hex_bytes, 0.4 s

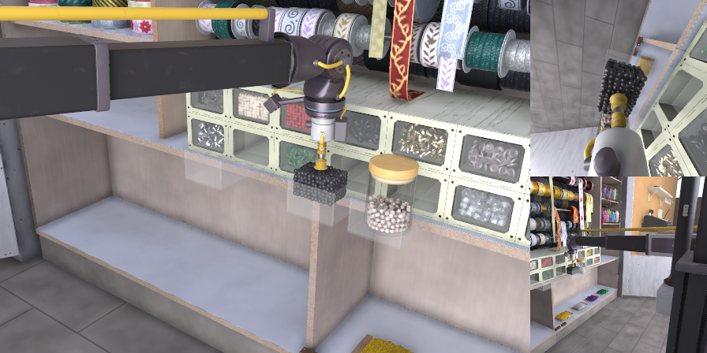R 102 383 928, 0 100 0, 13 0 99, 0. Camera 1041, 0 40 92, 100 -1 0

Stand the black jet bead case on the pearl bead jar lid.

7B7804422800800800FFF
